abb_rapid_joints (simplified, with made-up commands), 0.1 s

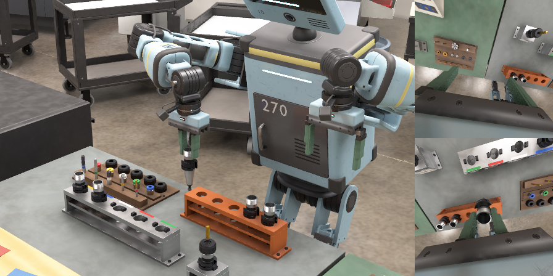R joints 121 28 -103 103 106 -83 72, 429 -102 263, -1 0 -100, 0 -100 0, 32. L joints 130 55 -96 90 -73 108 -143, 458 356 401, 0 0 -100, 0 -100 0, 110. Torso joints 503. Base. Camera 1644 998 1021, -70 -59 -40, -65 76 0
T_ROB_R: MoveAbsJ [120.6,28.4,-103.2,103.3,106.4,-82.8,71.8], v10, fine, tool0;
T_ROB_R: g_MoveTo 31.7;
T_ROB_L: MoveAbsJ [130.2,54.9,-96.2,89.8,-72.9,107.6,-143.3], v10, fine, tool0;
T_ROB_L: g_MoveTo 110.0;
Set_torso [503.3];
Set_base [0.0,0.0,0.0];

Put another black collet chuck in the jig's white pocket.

T_ROB_R: MoveAbsJ [119.7,31.9,-104.8,97.9,105.3,-83.5,63.0], v400, fine, tool0;
T_ROB_R: g_MoveTo 0.0;
T_ROB_L: MoveAbsJ [130.4,54.9,-96.2,89.8,-72.9,107.7,-143.2], v10, fine, tool0;
Set_base [-0.2,0.0,0.0];
